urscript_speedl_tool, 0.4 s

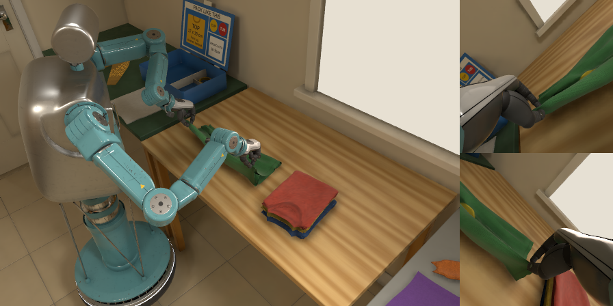R 15 888 1000, 7 100 6, 72 -9 69, 0, tips 16 39 123, 17 54 124, 7 45 63. L -229 888 1271, 6 100 6, -73 9 -68, 0, tips 15 -38 122, 16 -56 124, 7 -45 62. Base. Camera 989, -4 64 77, 100 7 0

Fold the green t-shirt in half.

speedl(in_tool([-0.002, 0.003, -0.010, 0.00, 0.00, 0.00]), a=5) # right
rq_move(255) # right
set_thumb([0.000, 0.000, 0.000]) # right
set_index([0.000, 0.000, 0.000]) # right
set_middle([0.000, 0.000, 0.000]) # right
speedl(in_tool([-0.001, -0.003, -0.010, 0.00, 0.00, 0.00]), a=5) # left
rq_move(255) # left
set_thumb([0.000, 0.000, 0.000]) # left
set_index([0.000, 0.000, 0.000]) # left
set_middle([0.000, 0.000, 0.000]) # left
set_base([0.000, 0.000, 0.000])
